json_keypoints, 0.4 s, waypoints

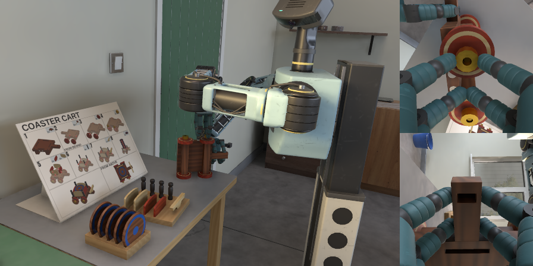R 305 -190 76, -40 91 0, 0 0 100, 19, tips 18 -17 130, 19 18 130, -19 18 130, -19 -17 130. L 367 -139 172, -1 0 -100, -37 93 0, 18, tips 18 17 130, 19 -17 131, -19 -6 127, -19 7 127. Base. Camera 157 1051 533, 17 -94 -28, -98 -20 5
{"right": {"points": [353.6, -299.8, 75.5, 305.1, -190.0, 56.0, 305.2, -190.0, 95.1], "thumb": [18.3, -17.2, 130.0], "index": [18.6, 18.0, 130.3], "middle": [-18.6, 18.0, 130.4], "ring": [-18.6, -17.1, 130.3]}, "left": {"points": [368.1, -138.4, 292.0, 360.4, -120.9, 172.0, 374.1, -156.1, 172.0], "thumb": [18.4, 17.4, 130.4], "index": [18.6, -16.5, 130.6], "middle": [-18.6, -5.8, 127.2], "ring": [-18.6, 6.6, 127.2]}, "base": [0.0, 0.0, 0.000]}

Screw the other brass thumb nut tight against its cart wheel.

{"right": {"points": [353.7, -299.6, 75.5, 305.3, -189.8, 63.5, 305.2, -189.9, 87.7], "thumb": [18.3, 6.9, 118.8], "index": [18.6, -21.7, 104.1], "middle": [-18.6, -21.7, 104.1], "ring": [-18.6, 22.4, 102.8]}, "left": {"points": [367.9, -138.5, 291.4, 358.5, -113.5, 171.3, 376.7, -164.9, 171.6], "thumb": [18.3, 25.9, 130.4], "index": [18.6, -25.0, 130.8], "middle": [-18.6, -20.6, 129.8], "ring": [-18.6, 20.8, 129.8]}, "base": [-0.1, 0.0, 0.000]}
